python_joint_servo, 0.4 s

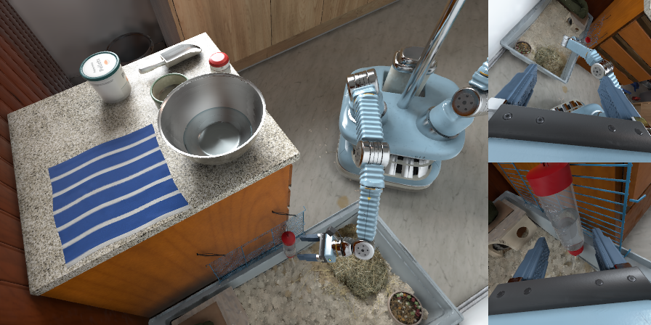R joints -13 85 -23 46 -67 75 -45, 705 -303 232, 14 -90 -41, -98 -7 -18, 67. L joints 33 -26 6 101 40 82 130, 357 277 732, 57 -61 -56, -47 -79 39, 94. Torso joints 25. Camera 1038 -316 1402, -47 -23 -85, -29 95 -10
right.servo_j([-0.225, 1.478, -0.393, 0.801, -1.174, 1.312, -0.778])
right.gripper.move(0.067)
left.servo_j([0.571, -0.459, 0.110, 1.764, 0.692, 1.431, 2.271])
left.gripper.move(0.094)
torso.move(0.025)

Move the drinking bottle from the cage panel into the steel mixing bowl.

right.servo_j([-0.228, 1.476, -0.399, 0.825, -1.191, 1.286, -0.786])
